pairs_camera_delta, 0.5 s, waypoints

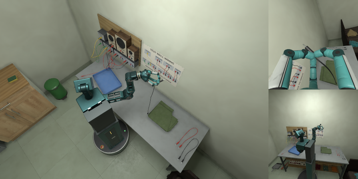R 199 -60 1111, 91 40 9, -40 80 46, 0, tips 0 -5 133, 9 5 137, -9 5 137. Base. Camera 1620, 0 -52 -86

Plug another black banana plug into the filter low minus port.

position x=+0 y=+1 z=-1 rotation rx=+0.1 ry=+0.0 rz=+0.0 grip=+11 thumb thumb_x=+0 thumb_y=+13 thumb_z=-11 index index_x=-24 index_y=-14 index_z=-25 middle middle_x=+24 middle_y=-14 middle_z=-25 | base forward=+119 left=+7 turn_left=+6.4
